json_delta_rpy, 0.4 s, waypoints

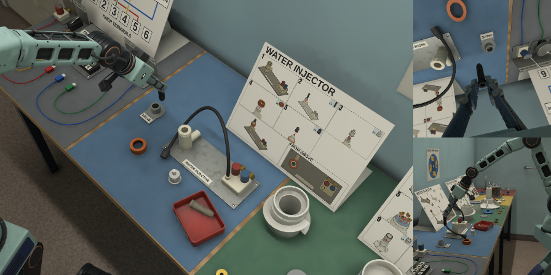R 600 -217 187, 50 -18 -85, 36 93 1, 20. Base. Camera -175 -672 1149, 55 21 -81, 37 -93 0

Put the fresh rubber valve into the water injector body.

{"arm": {"position": {"x": -63.0, "y": -101.1, "z": -9.2}, "rotation": {"roll": -0.3, "pitch": -0.1, "yaw": -11.7}, "grip": 0.00}, "base": {"forward": 0.2, "left": -0.1, "turn_left": 0.0}}
